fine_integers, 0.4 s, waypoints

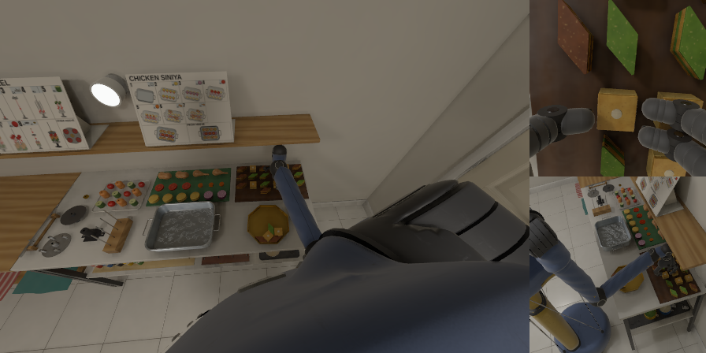R 672 -429 43, 0 0 -100, 91 -42 0, 43, tips 0 -34 159, 15 32 160, -15 32 160. Base. Head -29 52. Camera 121 -42 949, 54 -30 -79, -48 -88 0
67158,-42889,4321,-26502,-16842,-5,4316,0,-3372,15893,1517,3209,15990,-1517,3178,16044,0,0,0,-5002,8996

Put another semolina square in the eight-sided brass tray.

67035,-42875,3296,-26547,-16736,3,4326,0,-3390,15848,1517,3219,15981,-1517,3188,16035,-1,-3,-2,-4984,8998
